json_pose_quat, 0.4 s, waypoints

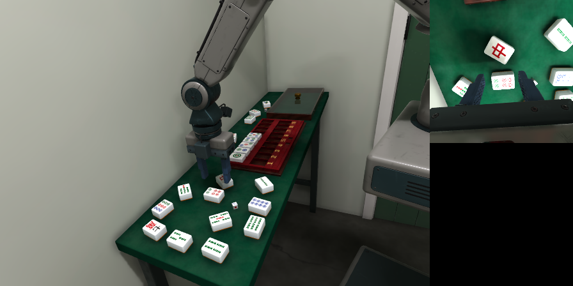R 475 338 56, 0 -1 -100, -96 -28 0, 56. Camera 53 693 421, 68 -59 -44, -70 -70 -14
{"arm": {"position": [0.475, 0.338, 0.056], "rotation": [0.002, 0.799, -0.601, 0.004], "gripper": 0.056}}

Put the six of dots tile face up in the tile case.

{"arm": {"position": [0.467, 0.361, 0.049], "rotation": [0.000, 0.799, -0.601, 0.002]}}
